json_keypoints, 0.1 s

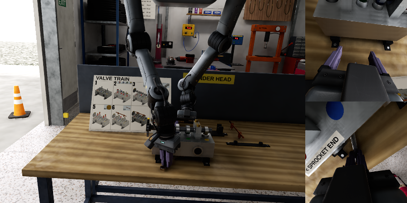R 320 -40 17, -15 9 -99, 51 86 0, 12. L 78 51 32, 77 -9 -63, -11 -99 0, 80. Base. Camera 1116 -78 495, -96 -3 -28, -5 100 4
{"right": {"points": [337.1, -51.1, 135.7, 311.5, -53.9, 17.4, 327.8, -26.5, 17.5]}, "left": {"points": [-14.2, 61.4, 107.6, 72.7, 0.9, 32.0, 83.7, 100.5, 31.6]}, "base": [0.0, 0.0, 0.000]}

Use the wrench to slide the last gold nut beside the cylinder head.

{"right": {"points": [338.5, -56.3, 135.7, 316.4, -51.3, 17.4, 328.7, -35.5, 17.5]}, "left": {"points": [-14.1, 61.5, 107.6, 72.8, 1.1, 32.0, 83.9, 100.7, 31.6]}}
